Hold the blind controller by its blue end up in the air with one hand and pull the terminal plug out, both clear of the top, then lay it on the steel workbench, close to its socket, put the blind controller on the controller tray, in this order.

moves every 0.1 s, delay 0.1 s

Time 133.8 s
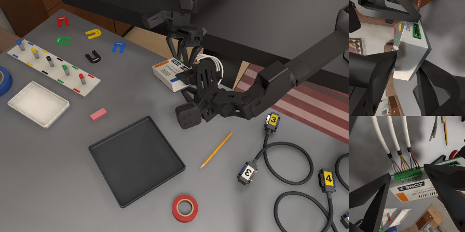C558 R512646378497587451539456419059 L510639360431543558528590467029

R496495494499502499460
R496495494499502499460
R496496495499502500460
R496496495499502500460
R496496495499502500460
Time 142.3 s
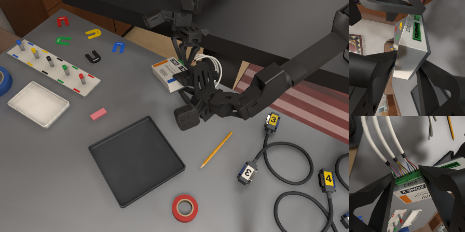C558 R514648380497590457526459412042 L508641361429542557530591471029

R498490494 L497485500499501503500
R498490494498502499500
hold
hold
R497490493498502499516
hold
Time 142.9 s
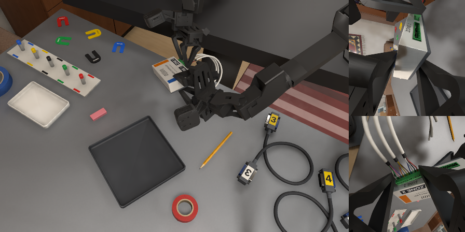C558 R514648380497590457526459413042 L508642361430542558531591472029

hold
L496484499
R501490495497500500500
R498492494497500503500
R495494494497499508500
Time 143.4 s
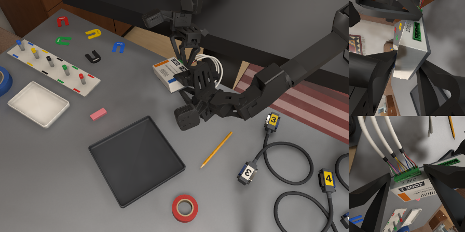C558 R513648380496590457526459412058 L508642361430542558530591471029

R493495494497499510500
R492495493497500510500
hold
hold
R494493492
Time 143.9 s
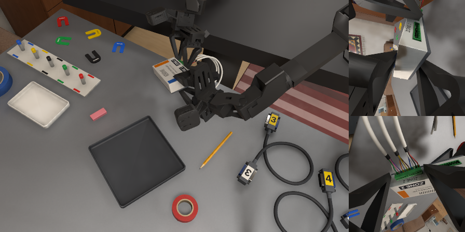C558 R512648380487588454533461414058 L509642361430542558530591471029

R494494492498502500500
R494493492498502500460 L496484503500501503500
R492492487497502500460 L496486512500503503500
R489490482496502501460 L495487521500505502500
R486489480495502501500 L495488529500507502500
R482490480496505500500 L494488533
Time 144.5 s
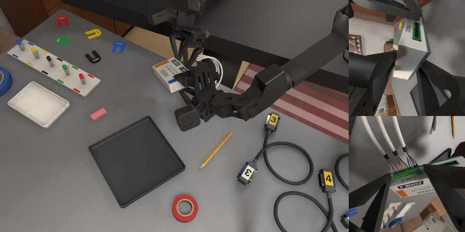C558 R512647379486587453534460415058 L508642361430542558530591471029

R481491482497509498460 L494487531
R481491483498514495490 L493487532501506502500
R482491484499519493490 L492487531
R482491485500523492490 L492487531501505502500
R481492485500521493500 L493487530
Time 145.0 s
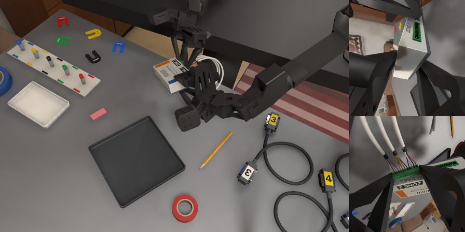C558 R513647379486588454532460414044 L509642361430542558530591470030

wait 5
R485494488497508498500 L495485515501503502500
R492495491498503500500 L496484504500501503500
R494495491498502500500 L496484502
L496484501
hold
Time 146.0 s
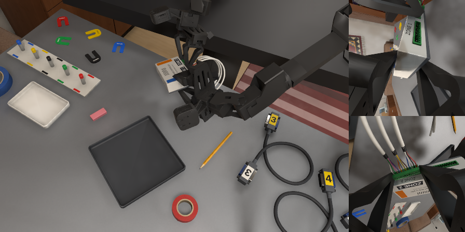C558 R514647379485589457524461411044 L508641361430542558530590469029

hold
R495494493499501498510
R495494493499501497508
R496494493500499492500
R496493494501498489500
R496491495500498490500
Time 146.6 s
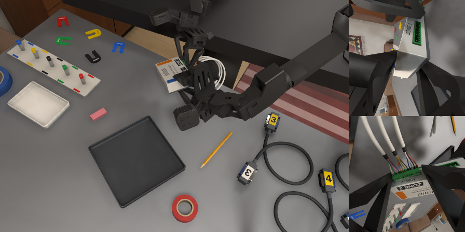C558 R514647378487590458525462411052 L508641361430542558530590469029

hold
hold
R498482493 L496486502
R501481492497502497500 L496487502
R501480492
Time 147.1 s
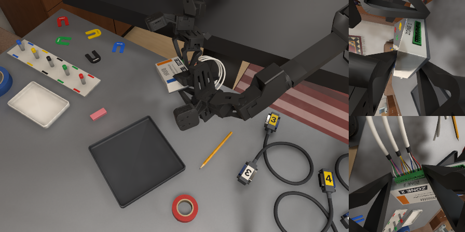C558 R515649379494592461525463411052 L508641361430542558530591470029

hold
R501481492
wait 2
R502480493 L496489501
R502478493 L496490500
L496490500
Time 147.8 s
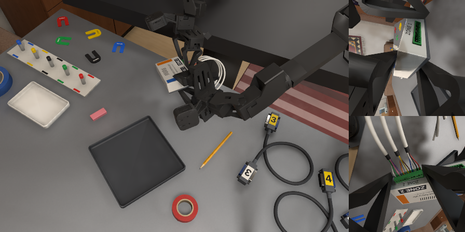C558 R515648379494592461524464410052 L508642361430542558530591470029

hold
hold
hold
R503479492496501497460
R503479492496501497460
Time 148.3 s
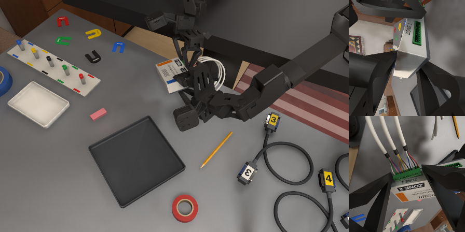C558 R515648379494592461524464410052 L508642361431542558530591470029

R502480493496501497460
R502480493496501497490
R502480493496501497490
R502480493496501497490
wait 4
R491477484494503498500 L496490516500504502500
R481475477493504499500 L497493530499507502500
R478475475493508498500 L497493533499508502500
R477476475494512496500 L496492533
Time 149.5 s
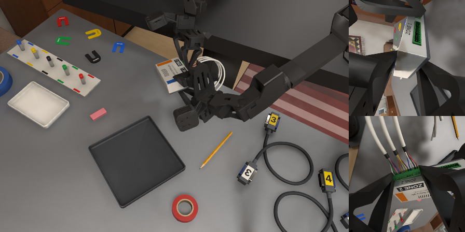C558 R515648379494592461525464410042 L508642361431542558530591470029

R477476476495516495500 L496492533500507502500
R478476476496519493500
hold
L497493532
R476482477495514496500
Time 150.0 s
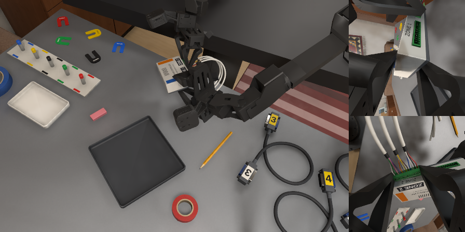C558 R516646379494593463518464408042 L508642361430541558530591471030

R475482476
hold
hold
R481483479495509496500 L497493530498508502500
R487483482496507495500 L497492528497508503500
R491482483497504491500 L497492527
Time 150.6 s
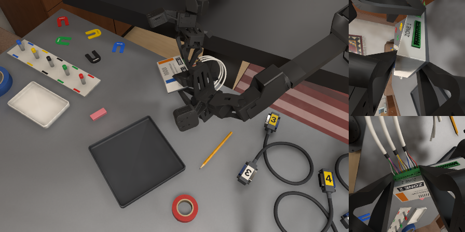C558 R516646379494593463517464408042 L508642361430541558530591471029

R493482484497502488500 L496491525496507504500
R493481485498500486500
R492479486498500486500
R491478487497502488500
hold
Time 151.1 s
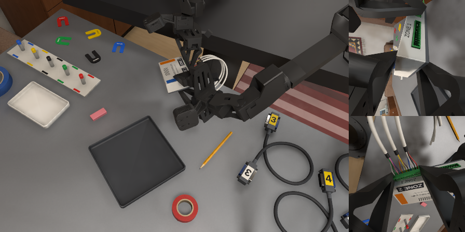C558 R517647379506594467516466407042 L508642361431542559529591469029

hold
hold
R475479477495508499500 L498492534498509503500
R461478469494510501500 L500495544497512502500
R451478464493513502500 L501497552497515501500
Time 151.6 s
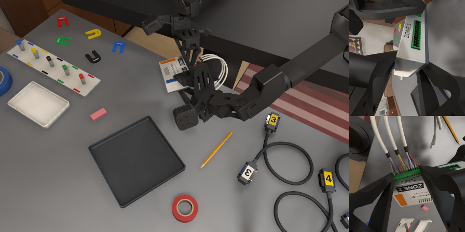C558 R518647379509594467516466407042 L508642362431542559529591469029

R443478460492515501500 L502498557497516501500
R442479459493519499500
R441479459494522497500 L501497554
R442480460495525496500 L500497554497514502500
R442480460496528495500
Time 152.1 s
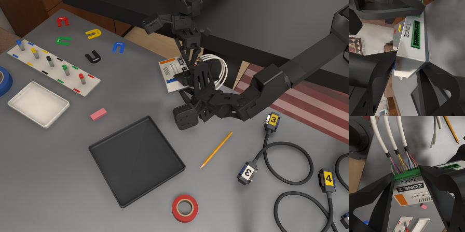C558 R517647379508594467517466408042 L508642362432543559529590469029

hold
hold
L501498554496515502500
hold
hold
R502491497498500499500 L497485499499500503500
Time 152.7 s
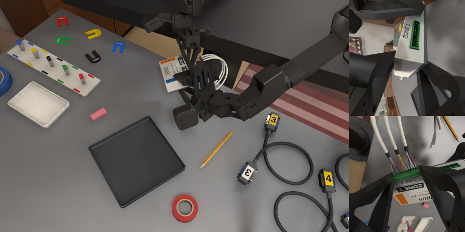C558 R518646379507594467513466407042 L508642362431542559530591470030

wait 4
R483490485497504500500 L498489513498505503500
R465489475496509501500 L500492525496509502500
R459489471497512500500 L500492528496510503500
R456489470497516497500
R456490470498519495500 L500491527
R456490471499522493500 L499491525
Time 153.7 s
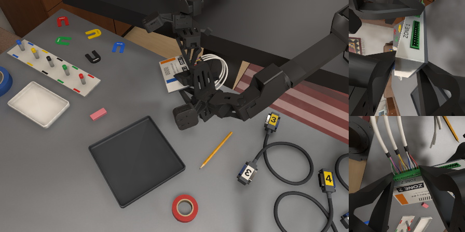C558 R518646379507594467514466407042 L509642362432543560530590469029

R456490471500525493500
R455490471500528493500 L498490524496508505500
R454490471500527494500
L498491524
hold
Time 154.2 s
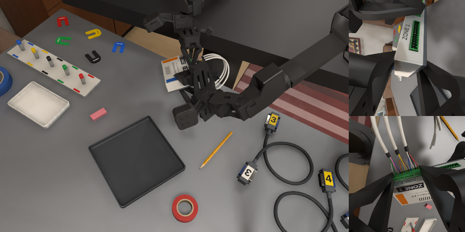C558 R519645379510594468506468406042 L509642362432543560531590470030

hold
R471492480499514499500 L497489512497505504500
R490491489499508501500 L496487503498501504500
R505491496498502503500 L494485496499499504500
R518492504497495505500 L494484490499497504500
R525492508496488506500 L494484487499496504500
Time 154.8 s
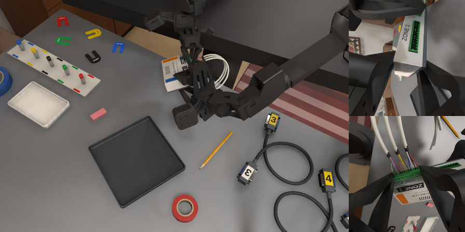C558 R519645379507595469504468405042 L508641362432543560531590470030

R529492511495481506500 L494484485
R532492512495477505500 L494483484
R534492513495477504500 L494483484499496504500
R533493513496482502500 L494483484499496505500
R532493514
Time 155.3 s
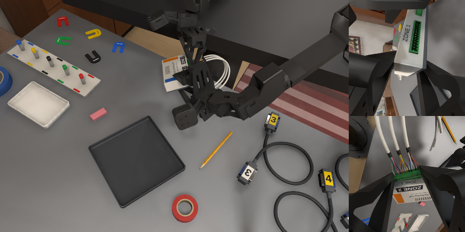C558 R519645378503594465518465408042 L508641361432543559531590470030

R532493515497486500500
R532493515
hold
R532492516 L495484484
R536493519500488498500 L495483477500494504500
R539494523501487497500 L495482470500492504500
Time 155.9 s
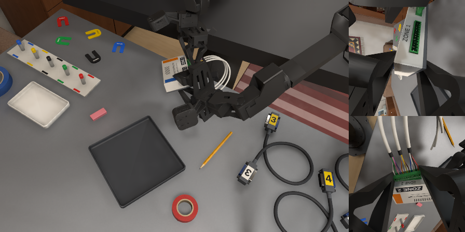C558 R519645378503593464521465409042 L508641361432543559530590470029

R540494524500484497500 L495481468500492505500
R540494523499482498500
R540493523
R539492523499484499500 L495479467
R539491523
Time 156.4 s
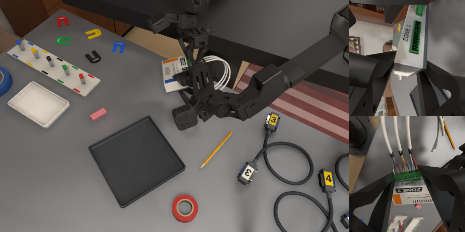C558 R520646379505594465526465410042 L508642361432543559530590470029

hold
R535491521499488499500 L495479470500492505500
R518490510498494499500 L497482484499496504500
R500489498496500499500 L499485499499501503500
R491488492496505499500 L500486506499503502500
R485486488497510497500 L500485509
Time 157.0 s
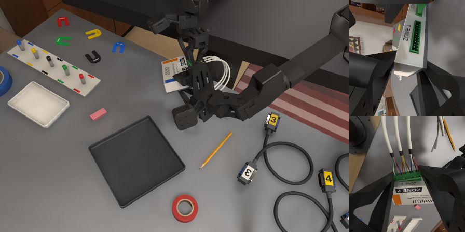C558 R520646379505593465527465410042 L508642362432543559530590469029

R485486488500515493500 L498484507
R486486488502520488500 L497483504500501503500
R488485489503523485500 L496481501
R489484489503523484500 L496481499500500504500
R489484489501519487500
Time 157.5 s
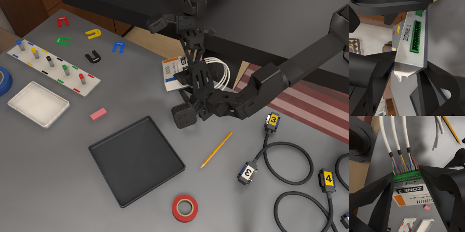C558 R520647379509595469510468406042 L508643363433544560530590469029

hold
R489485489
hold
hold
hold
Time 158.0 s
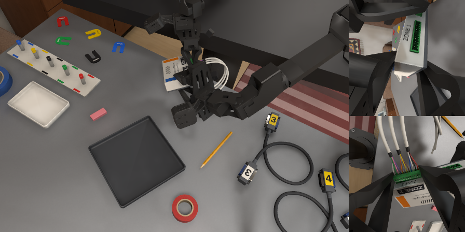C558 R520646379512595470499470405042 L508643363433543560530590469029

hold
R502485497499507497500 L494479490501496504500
R513485504500508498500 L492478482501494504500
R517485506502511498500 L492477479501493504500
R521486507502510498500 L493477478501493505500
R527489509500501500500 L493479479
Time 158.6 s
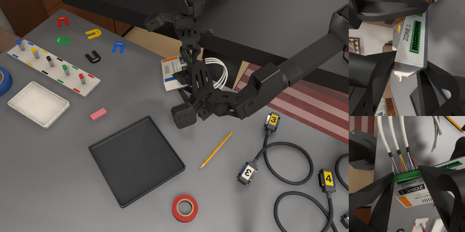C558 R520645379510595471492472404042 L508642363432543560531590470029

R534490512497491501500 L494480480499495505500
R540491515495482502500 L495480478
R545490518494475503500 L495480476500494504500
R545490519493471504500
R538491516493474504500
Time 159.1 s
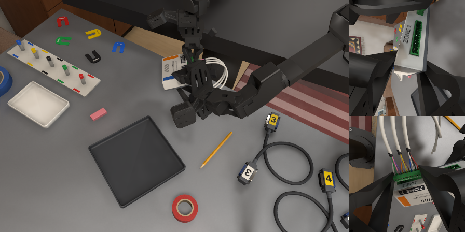C558 R525644382508595470502470405042 L507641361430542558530591471029

R514491502494484503500
L494481497
hold
hold
L493481500
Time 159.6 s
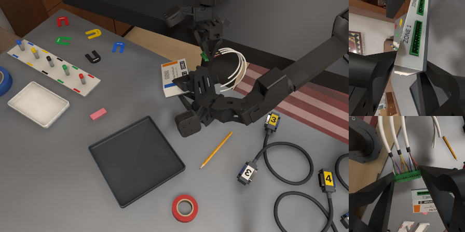C558 R531644385510594468521467408042 L508641357428542556531591472029

hold
hold
hold
hold
hold
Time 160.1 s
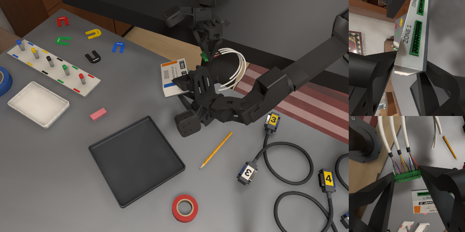C558 R531644385510594468521466408042 L508641357428541556531591472029

hold
hold
hold
R490498490500494501500 L487474487496492506500
R479505483502490504500 L481466475494485508500
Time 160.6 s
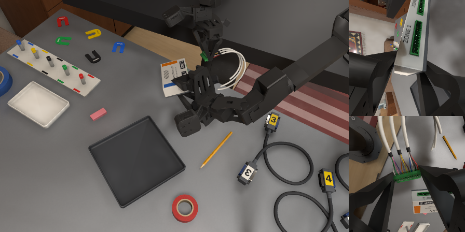C558 R531644385510594468522467408042 L507641357428541556531591472029

R468511477505487507500 L476465464492479509500
R463514474506488508500 L476464461491477509500
R464513475506487509500 L476471460491477508500
R465513476506487509500 L477481461492477506500
R466513477506486509500 L477483463492477506500
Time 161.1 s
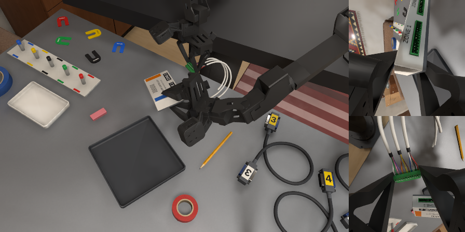C558 R519650378505597476541476412042 L501641345416543533535589472029

R466513476506486509500 L477484464493477506500
R465514476506486509500 L477486464493477506500
R465515475505486509500 L478490463493477505500
R466517476505487508500 L478491462493477505500
R470519478504489507500 L478492463493478506500
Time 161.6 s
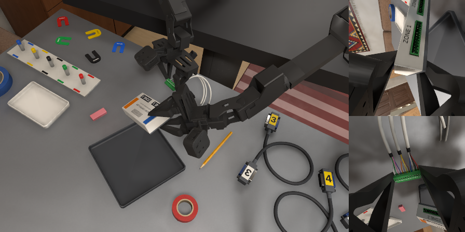C558 R505659369494599485562492422042 L495642329409542500541588474029

R479520482502493505500 L480492467493481506500
R490518487 L483492474493484505500
R498513491 L487488483
R502508492 L490485492496495504500
hold
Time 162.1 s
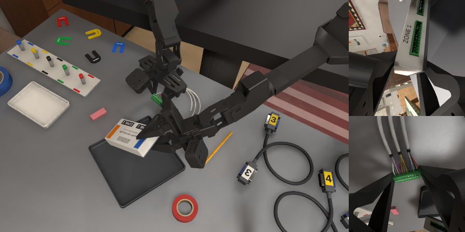C558 R497670364488599490569501428042 L490646316412539474545587479029

hold
hold
hold
R502495493497499499517
R502492493 L496480500
